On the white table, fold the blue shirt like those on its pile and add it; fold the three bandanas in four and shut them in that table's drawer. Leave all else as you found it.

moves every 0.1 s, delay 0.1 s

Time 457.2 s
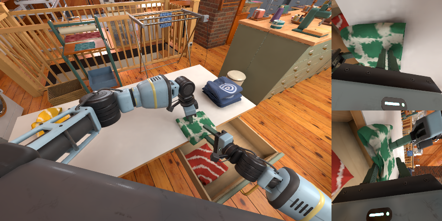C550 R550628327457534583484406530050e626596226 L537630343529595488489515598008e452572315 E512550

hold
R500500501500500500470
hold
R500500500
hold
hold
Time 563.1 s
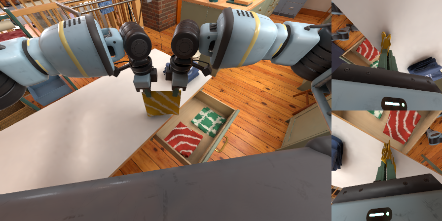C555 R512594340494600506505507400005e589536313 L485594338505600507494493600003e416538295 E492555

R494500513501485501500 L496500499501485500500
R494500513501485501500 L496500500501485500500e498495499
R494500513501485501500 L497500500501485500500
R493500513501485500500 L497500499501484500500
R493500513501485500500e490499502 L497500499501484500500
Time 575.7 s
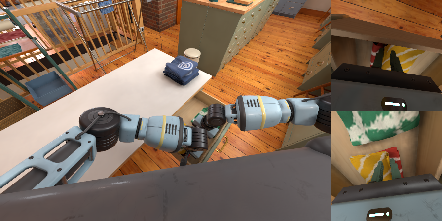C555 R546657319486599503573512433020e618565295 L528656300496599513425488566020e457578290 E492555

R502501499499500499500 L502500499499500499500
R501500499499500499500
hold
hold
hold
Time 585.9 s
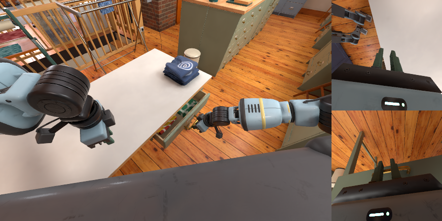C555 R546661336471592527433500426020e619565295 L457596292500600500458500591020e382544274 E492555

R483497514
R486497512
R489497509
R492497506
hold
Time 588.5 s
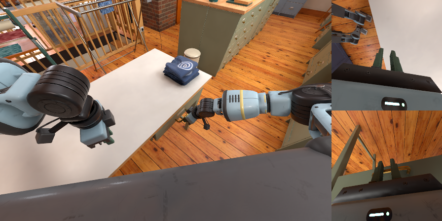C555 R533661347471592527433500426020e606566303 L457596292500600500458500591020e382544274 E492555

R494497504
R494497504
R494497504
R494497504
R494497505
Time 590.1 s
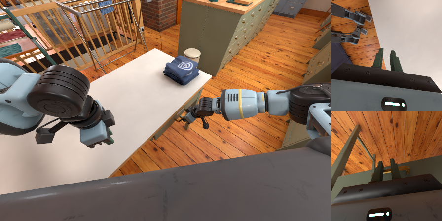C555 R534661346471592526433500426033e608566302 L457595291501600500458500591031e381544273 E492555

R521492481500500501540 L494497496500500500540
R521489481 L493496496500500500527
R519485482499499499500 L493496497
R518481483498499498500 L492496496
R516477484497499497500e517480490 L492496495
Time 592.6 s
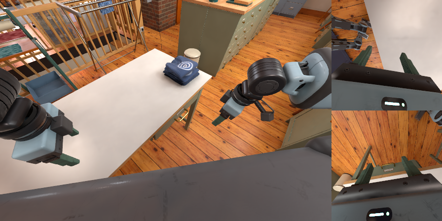C555 R558606318489599509435500424080e634538282 L439586281500600500458500591080e367540253 E492555

hold
hold
hold
hold
hold
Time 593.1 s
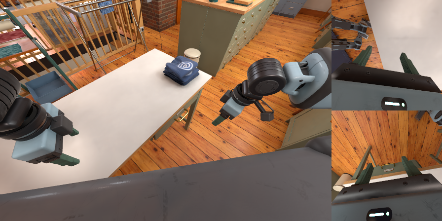C555 R558606318489599509435500424080e634538282 L439586281500600500458500591080e367540253 E492555

done
